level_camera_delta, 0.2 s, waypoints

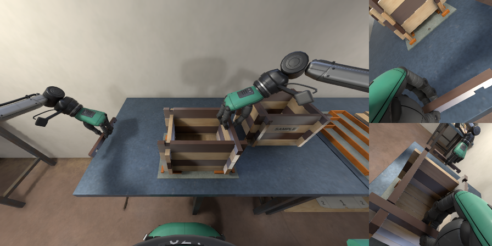R 157 313 300, -3 100 -1, -100 -3 4, 12, tips 15 32 124, 24 58 126, 6 59 125, -10 40 62, -20 38 54. L -375 452 370, -1 100 1, -100 -1 0, 9, tips 14 -35 124, 24 -58 125, 6 -59 125, -10 -40 61, -20 -38 54. Base. Head 0 41. Camera 502, 0 71 70, 100 0 0

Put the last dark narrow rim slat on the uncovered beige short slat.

R500489500499500499515t500493500i500510500m500508500r500500502l500500502 L592425481499499500491t503478492i498511496m499509496r500500501l501500500 B500500500 E499500
